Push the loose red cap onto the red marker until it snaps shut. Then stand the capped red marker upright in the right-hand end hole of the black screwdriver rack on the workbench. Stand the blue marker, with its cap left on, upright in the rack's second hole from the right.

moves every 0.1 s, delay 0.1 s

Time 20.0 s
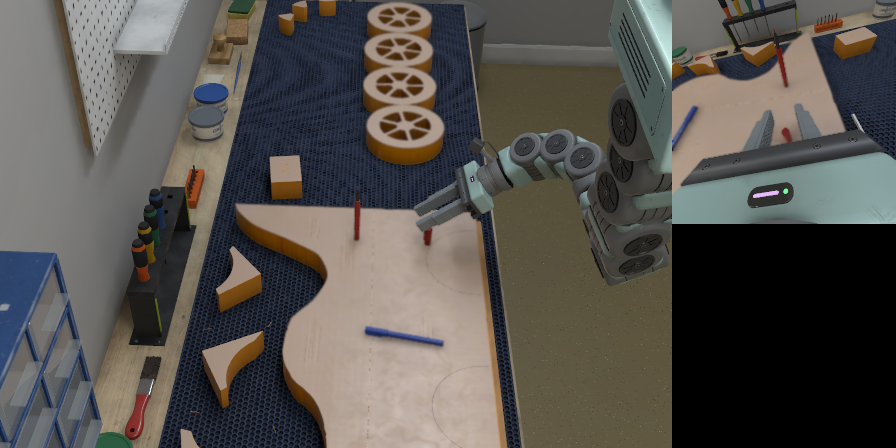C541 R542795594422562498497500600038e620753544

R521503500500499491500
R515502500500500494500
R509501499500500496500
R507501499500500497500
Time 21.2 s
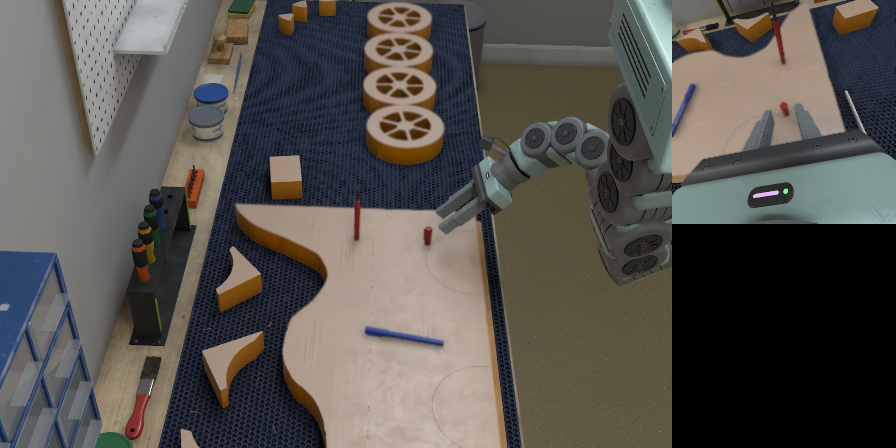C541 R550796593429571498497500600038e624750545

R500501500500500500494
R497504500
R494508499
R491513499
R489517500
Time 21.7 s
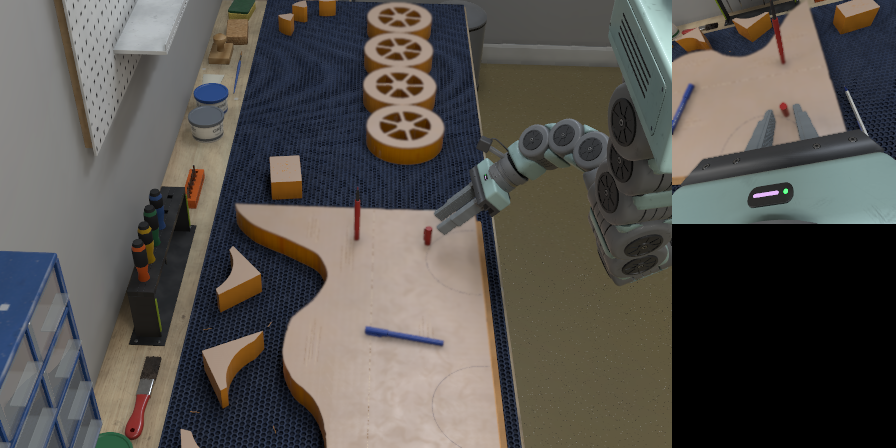C541 R549799593429571497497500600032e622751544

R488515500500500500500
R490511500e494502501
R493507500
R495506500
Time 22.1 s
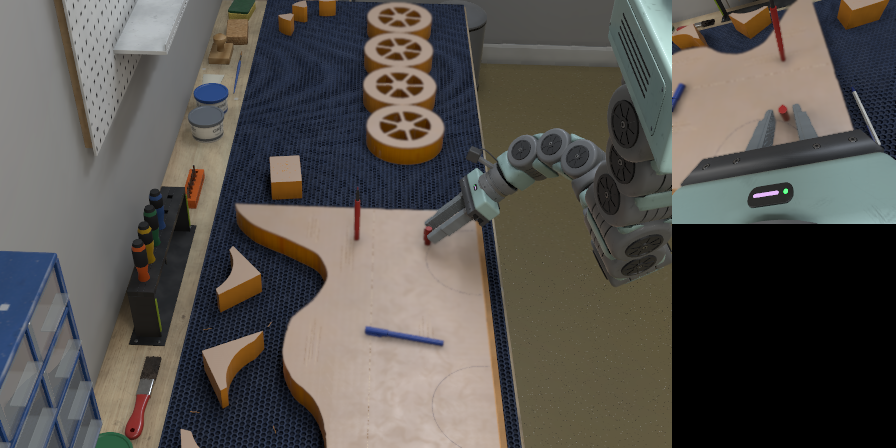C541 R544805593429571497496500600032e618753545

hold
hold
R501500500500500500468
hold
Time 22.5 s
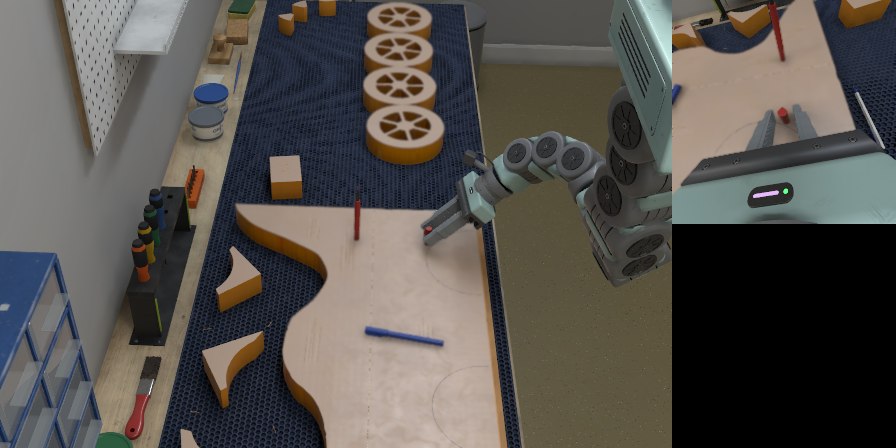C541 R543805593429571497496500600032e618753545

hold
hold
hold
hold
hold
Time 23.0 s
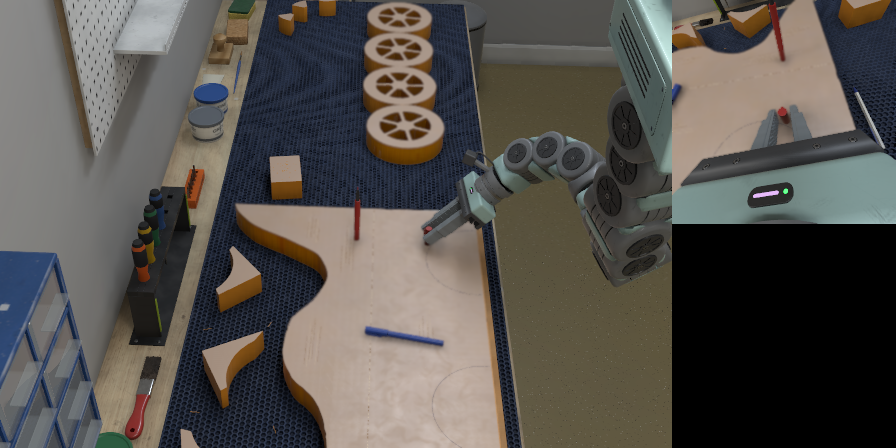C541 R543805593429571497496500600014e618753545

hold
hold
hold
hold
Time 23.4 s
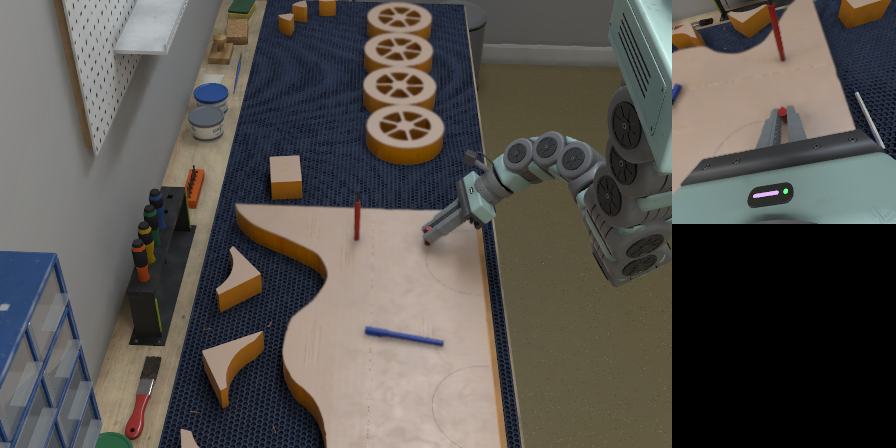C541 R543805593429571497496500600013e618753545

hold
hold
hold
hold
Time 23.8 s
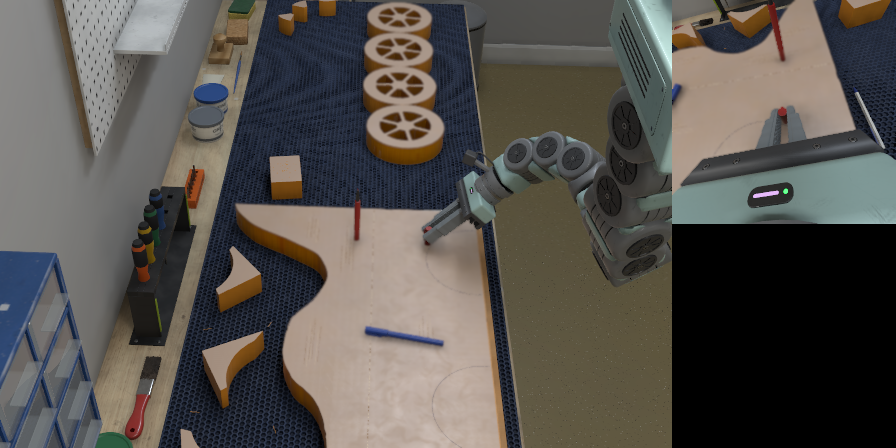C541 R543805593429571497496500600013e618753545

hold
hold
hold
R500496500
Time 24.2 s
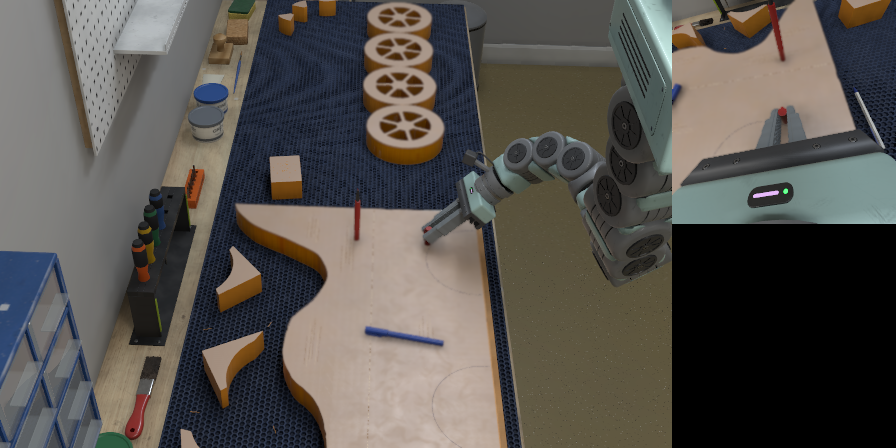C541 R543805593429571497496500600013e618753545

R500490500
R499481500
R496472500
R485465502
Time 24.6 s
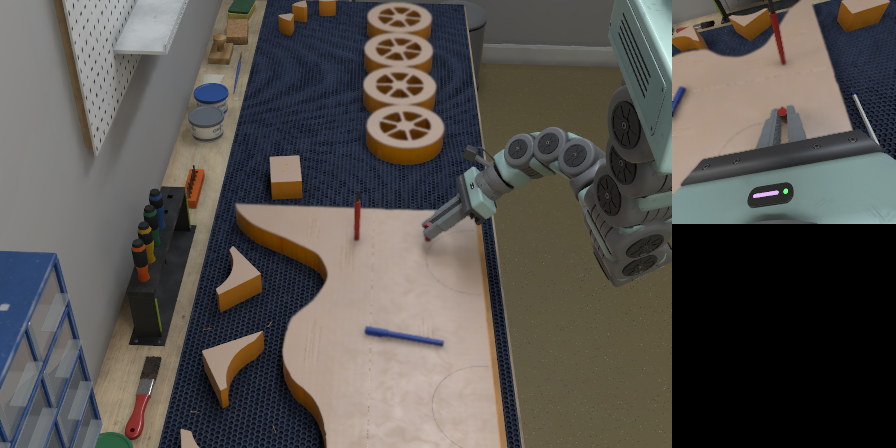C541 R543798593430571498497500600013e619750545

R474462503
R466462504
R462464504
R460465504
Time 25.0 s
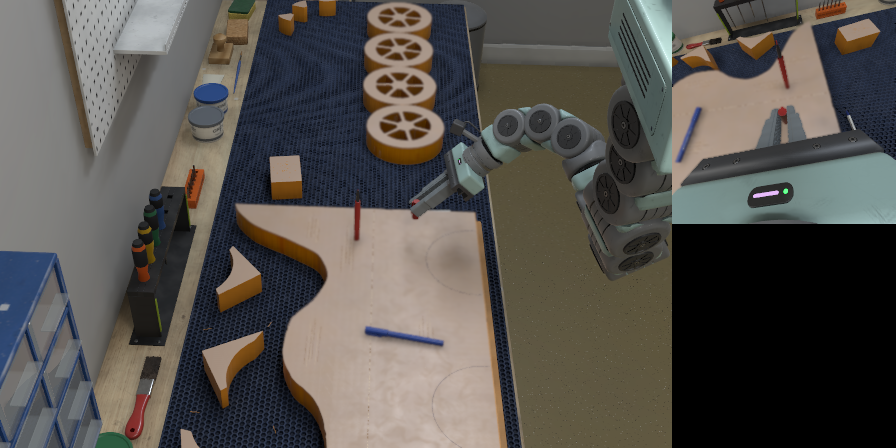C541 R532784594430571498497500600013e611744552

R462467503e474483517
R466470503e477482516
R470475503
R474485502
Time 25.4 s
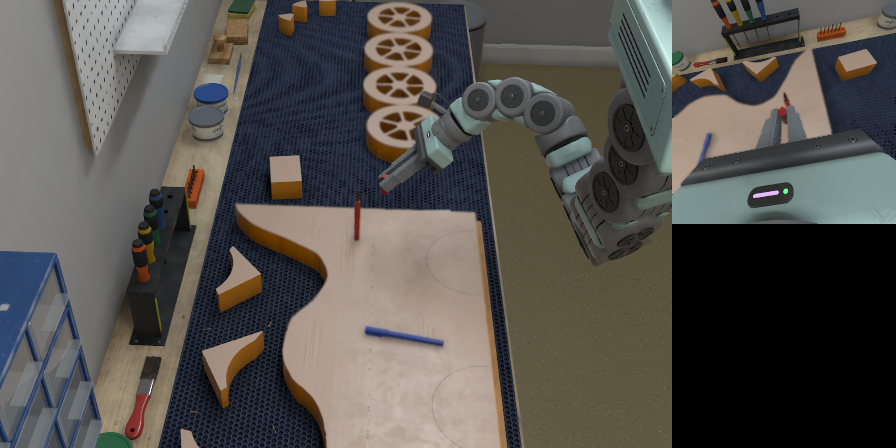C541 R517771595429571497496500600013e600737558

R478494502
R484500502500501500500
R488502501
R492503501
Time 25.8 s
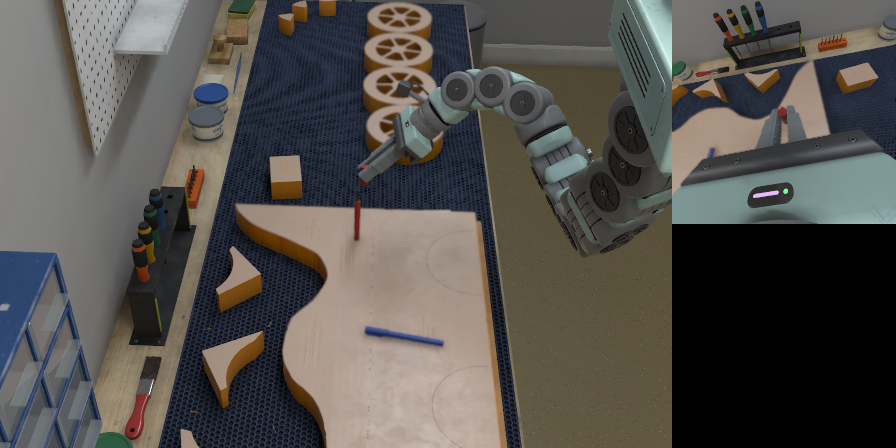C541 R508768596429571497497501600013e594736560

R495502500
R497501500
hold
hold
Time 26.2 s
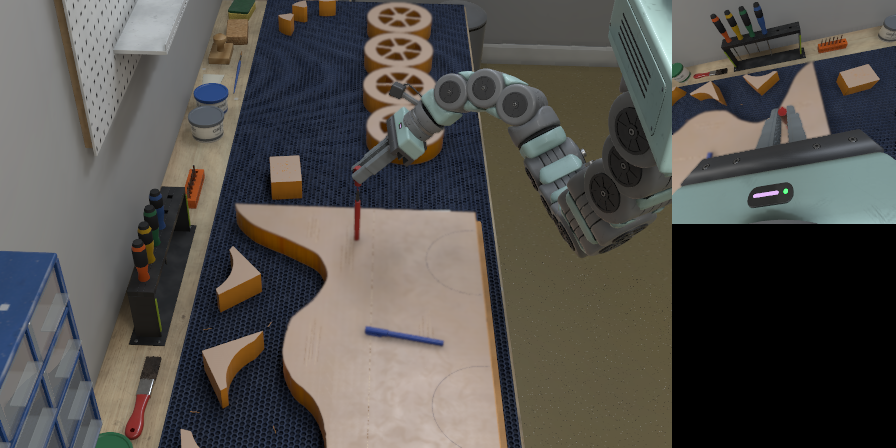C541 R506769596429571498497501600013e593736560

R500500500
hold
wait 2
R501503500500500501500
R501506500
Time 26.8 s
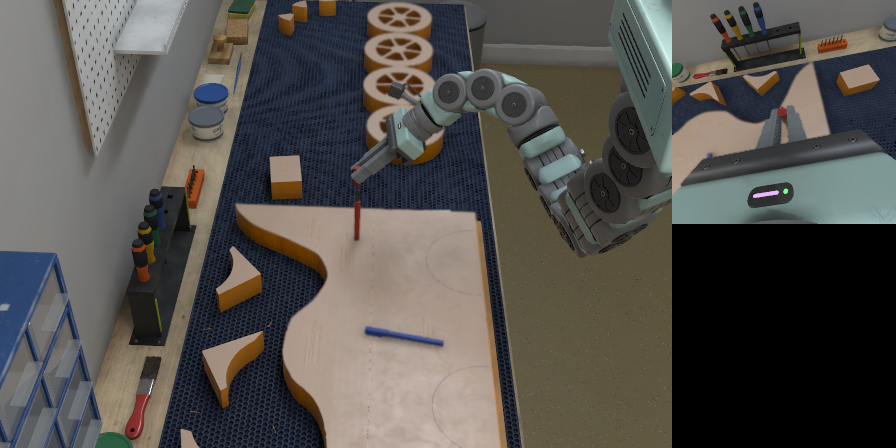C541 R506770596429570498497500600013e593737560

R501508500
R500509500
R500510500
R500511500
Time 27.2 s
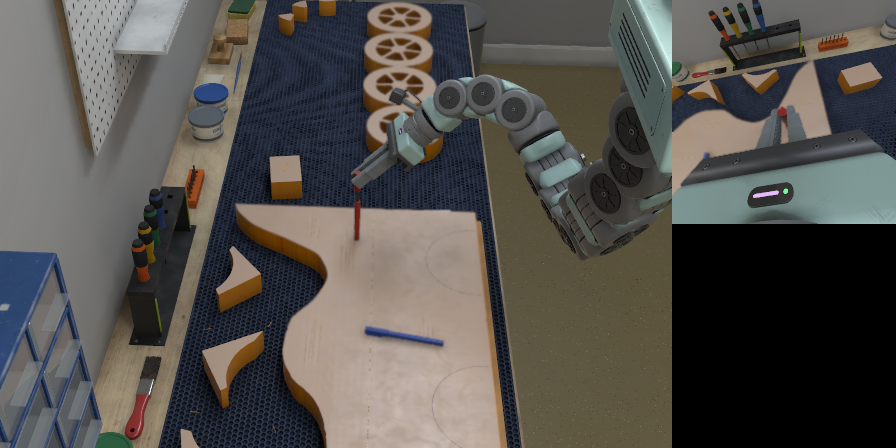C541 R506773596429570497497500600013e593739558

R501512500
R501513500
R500512500
R500510500
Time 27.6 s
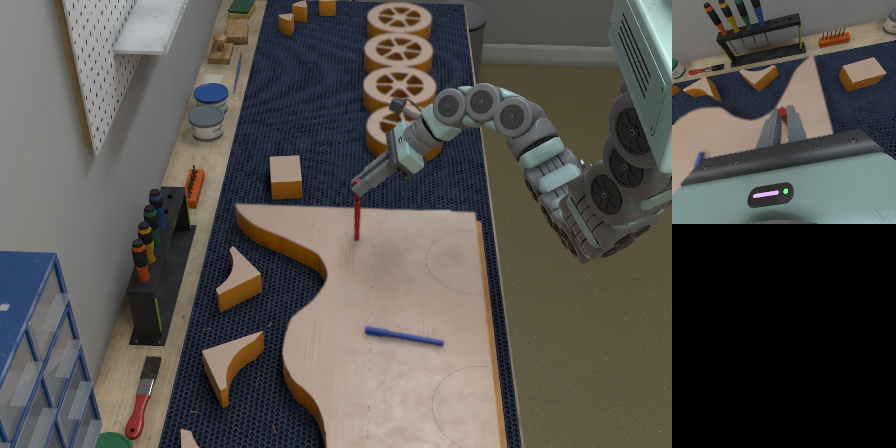C541 R506778596429570497497501600013e593741557

R500508500
R500508500
R501509499
R501510498
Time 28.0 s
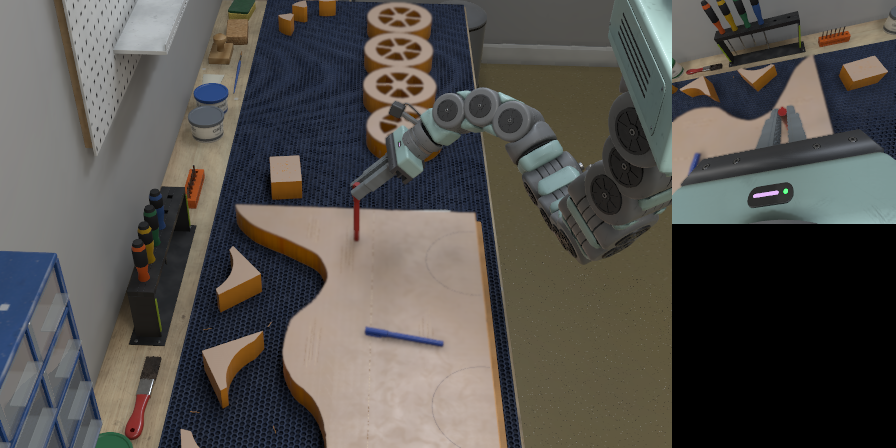C541 R506780597428570498497500600013e593742557

hold
hold
hold
hold
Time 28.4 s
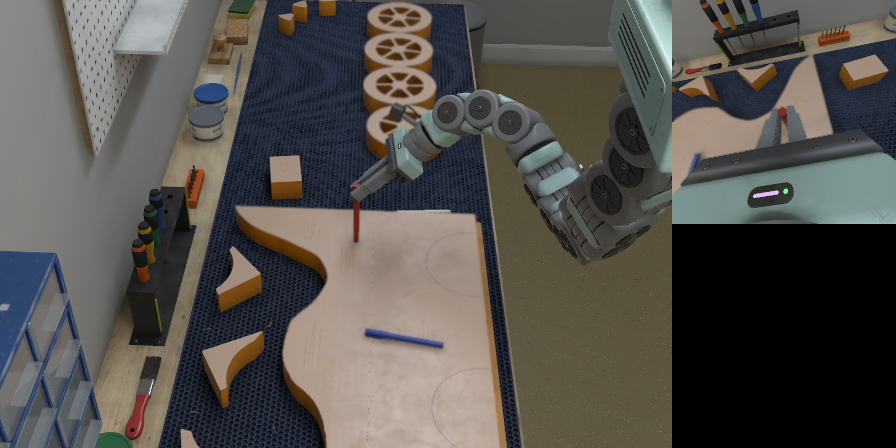C541 R506781597428569498497500600013e593742556

R501503498
R501500498
R501496498
R501491498
R500486499
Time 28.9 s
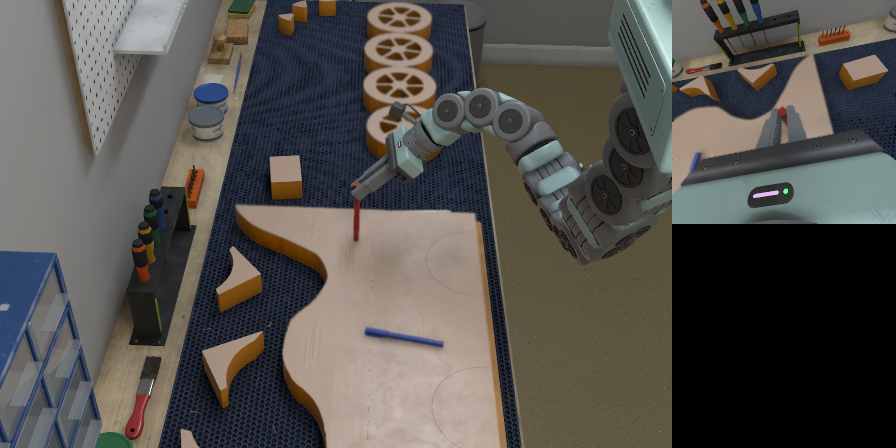C541 R507779596429570498497500600013e593741557

R499485500
R499488500
R500492500
hold
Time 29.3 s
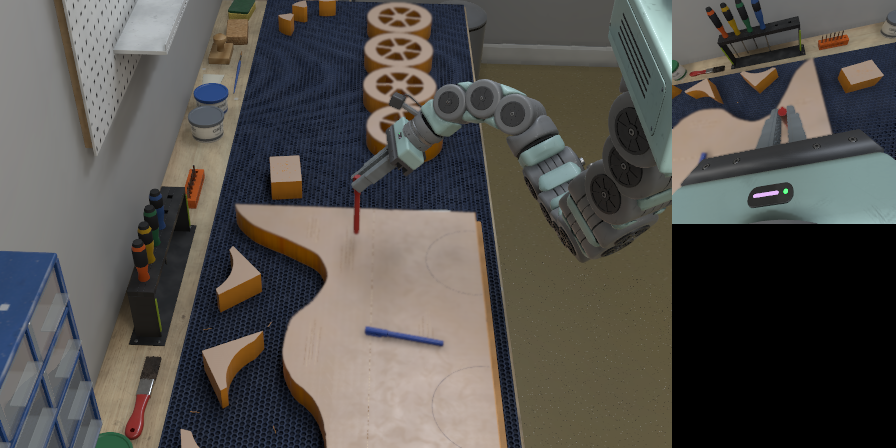C541 R506774596429570498497500600013e593739558

hold
hold
R500497500
R500490500e502489501
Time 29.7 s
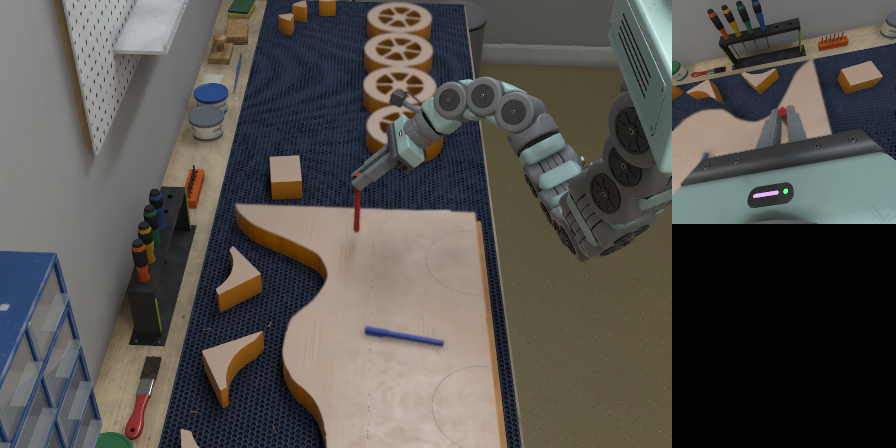C541 R507773596429570498497500600013e593739558

R500482500e502480501
R500477501e501476501
R500476500e500478501
R499478500e500480500
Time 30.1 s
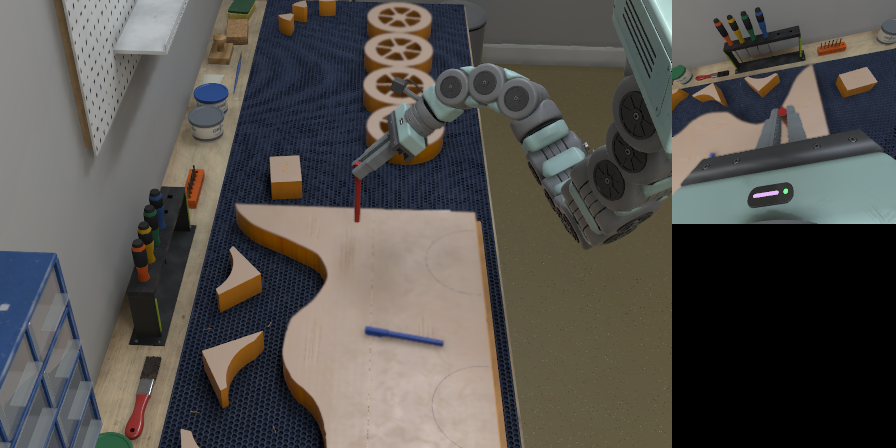C541 R506763596429570498497500600013e593730559

R500485500e500483499
Re500491498
hold
R500501500
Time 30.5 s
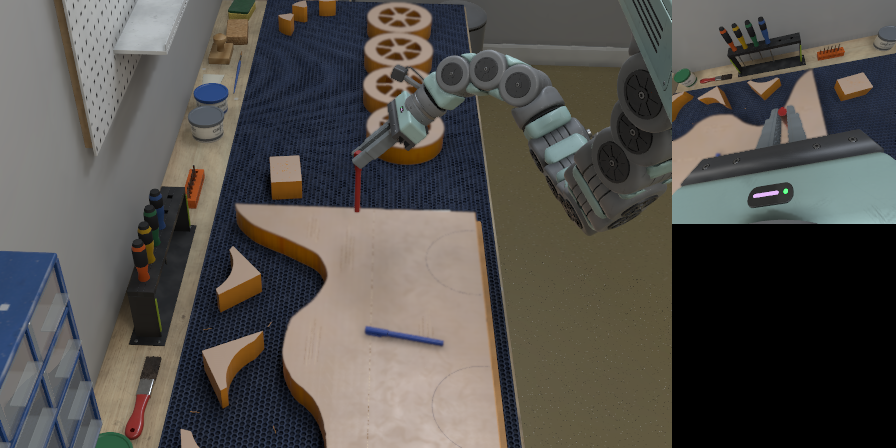C541 R506760596429570498497500600013e593726558

hold
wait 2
B500502500
B499508499
B497519496
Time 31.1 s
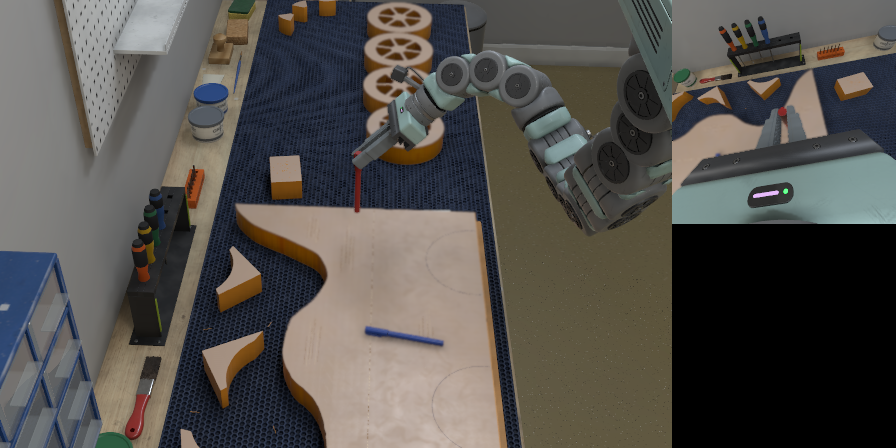C541 R506760596429570498497500600013e592726558

B496532494
B495543492
B493551491
B492558490
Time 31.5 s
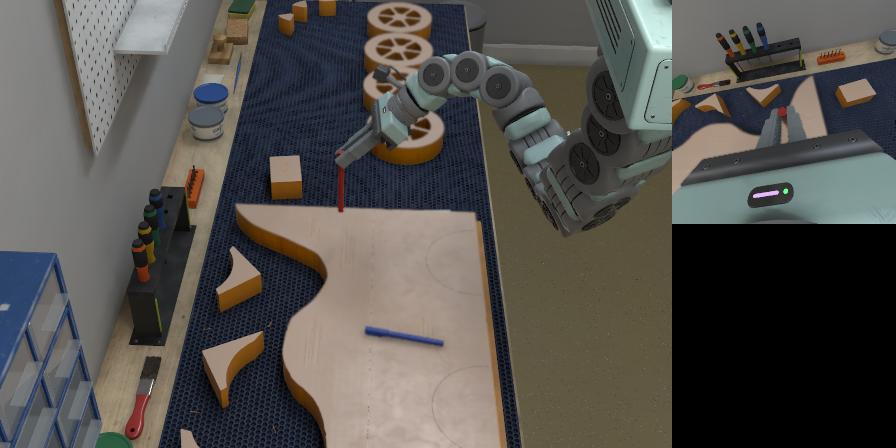C541 R494760597429570499499500600013e577726557

B492562489
B492563488
B492562488
B493559489
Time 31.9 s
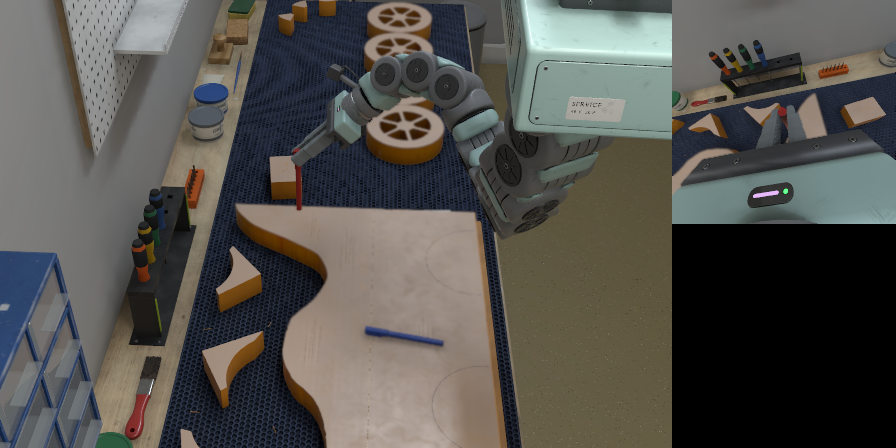C541 R471760599429570502503500600013e553726556

B494553491
B494544492
B495534494
B497523496
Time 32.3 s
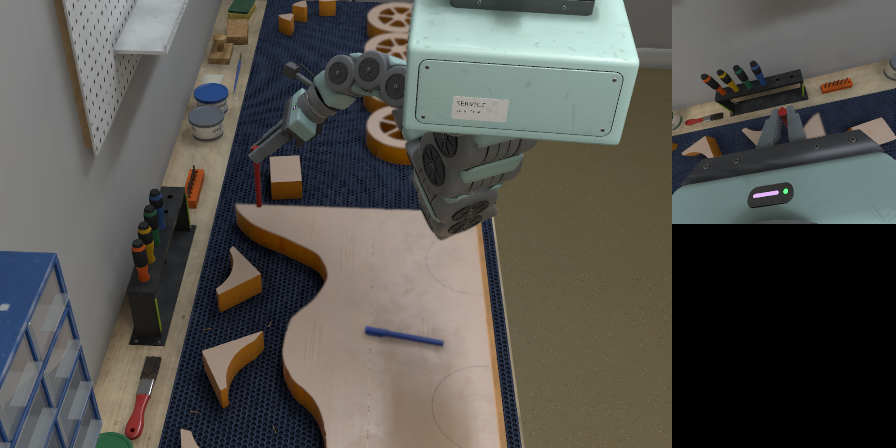C541 R453760601429570503505500600013e535726556

B499511498
hold
hold
hold
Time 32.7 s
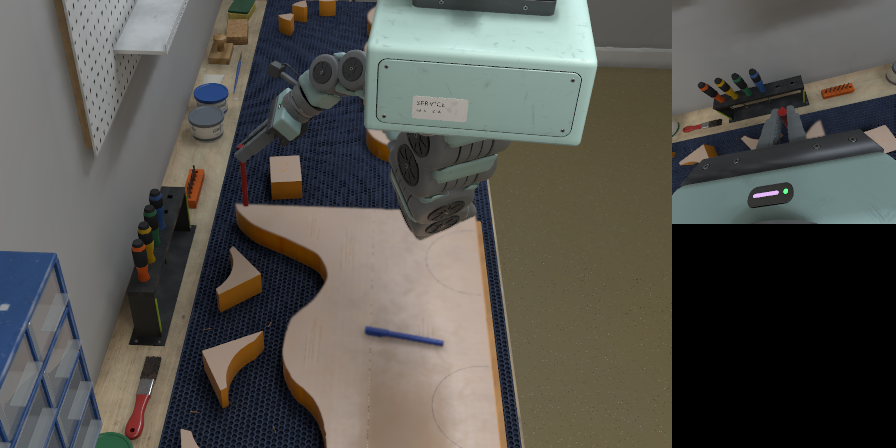C541 R450760601429570504506500600013e533726556

hold
hold
R498496501500501500500
R494493503500502500500
R484492507500503500500
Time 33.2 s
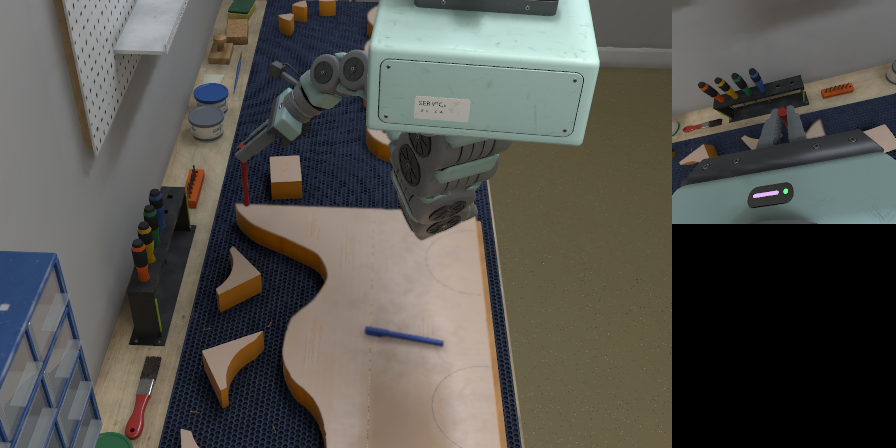C541 R449759602429570505507501600013e532725556

R474494511500504500500
R464495516501506500500
R458498519501508500500
R455499518500508500500
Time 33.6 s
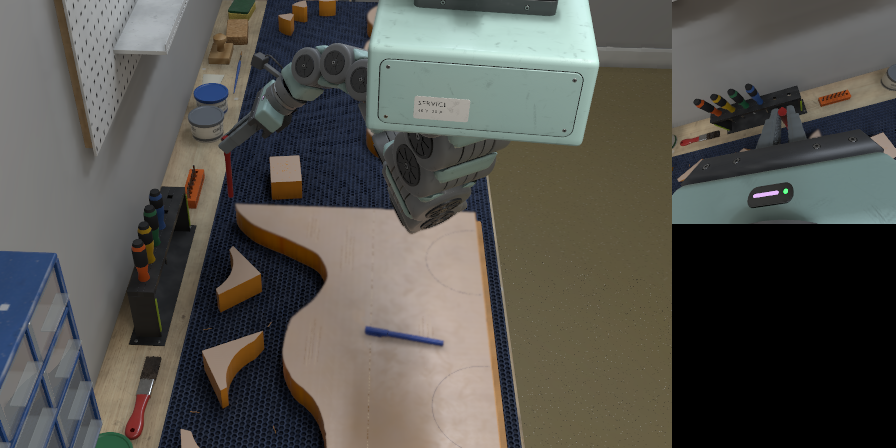C541 R435757608429570510515501599013e519722559

R456499515501507499500
R459500509501505499500
R463502502501503500500
R470504499
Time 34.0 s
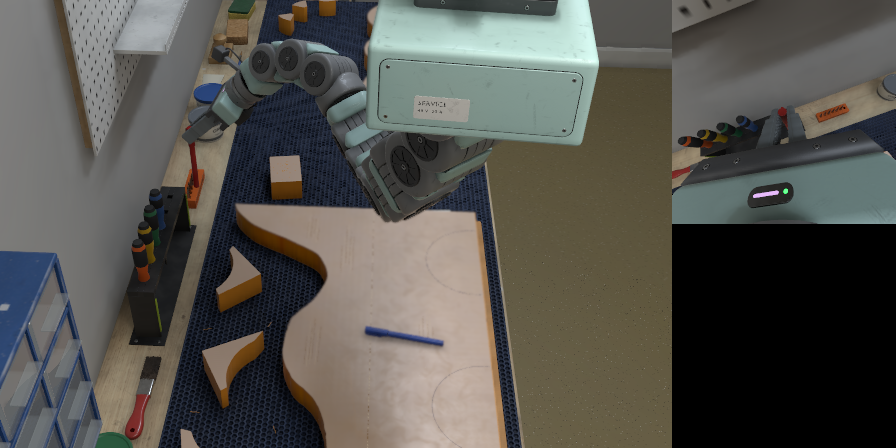C541 R417757612431571515521500598013e503719560

R476504498500502500500
R483504499
R489506499
R495507500
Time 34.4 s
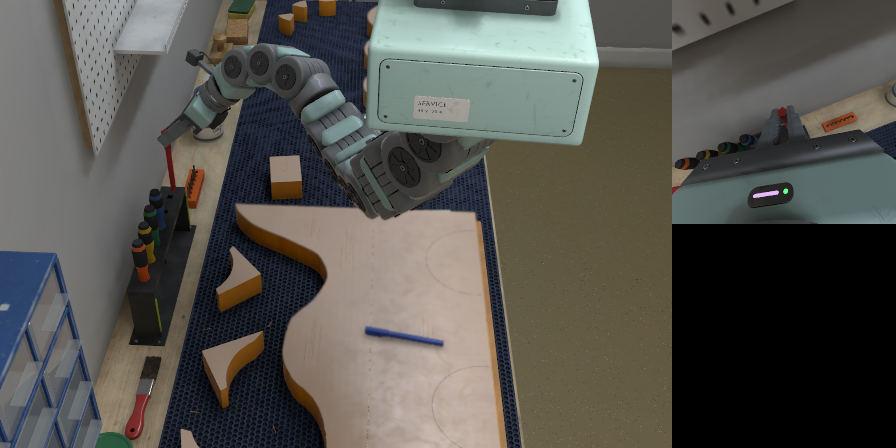C541 R410759612431570516523500597013e496719559

R498507499
hold
R500502500
hold
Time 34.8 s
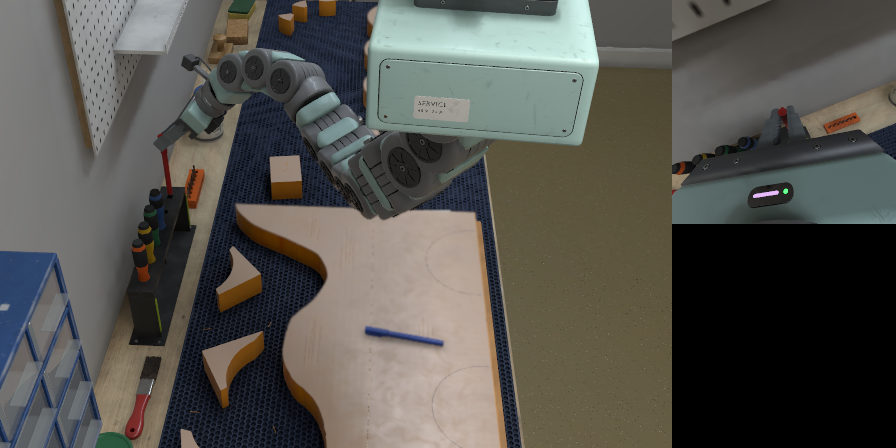C541 R409761612431571516523500597013e495719559

R500501500
hold
hold
hold
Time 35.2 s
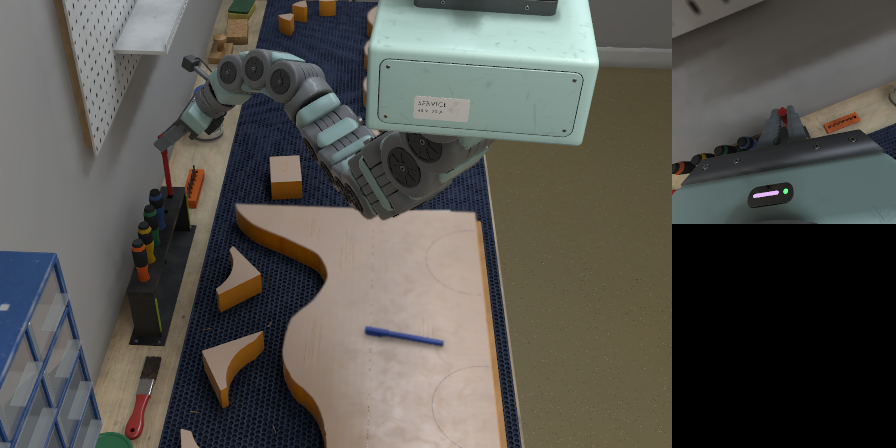C541 R409761612431571516523500597013e496720559

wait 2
R499501500501500500500
R499503500
R499503500
R500503501
R499503501
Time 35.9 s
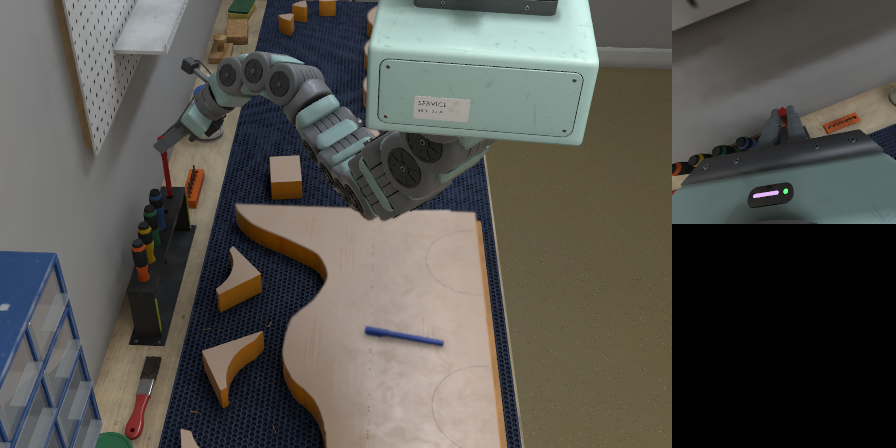C541 R409762612431570517523500597013e495720558

R499503500
R499502500
R500502500
R500503500
